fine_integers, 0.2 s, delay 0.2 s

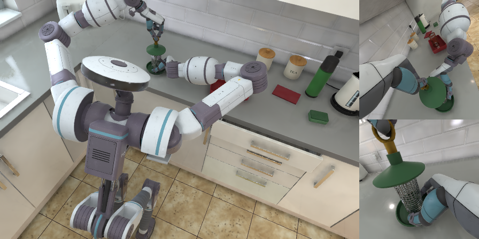R 719 38 931, 19 68 -71, 97 -23 4, 41, tips 32 16 153, 26 101 155, 9 54 91. L 731 62 1138, 4 -1 -100, -35 93 -2, 0, tips 44 -62 147, 25 -64 152, 9 -56 78. Camera -503 -380 1958, 63 13 -76, 27 -96 6
71860,3768,93127,-19912,-16060,-8512,4139,3163,1583,15311,2602,10122,15452,884,5401,9082,73123,6151,113787,-5600,30514,-192,0,4361,-6165,14714,2545,-6445,15185,874,-5559,7840

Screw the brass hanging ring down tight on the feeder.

71871,4097,90772,-19983,-15991,-7861,4452,2121,1357,15324,2177,10205,15471,886,5403,9094,73285,6086,113693,-1015,31166,-95,0,2655,-7992,13826,3021,-3887,13836,872,-5552,7876
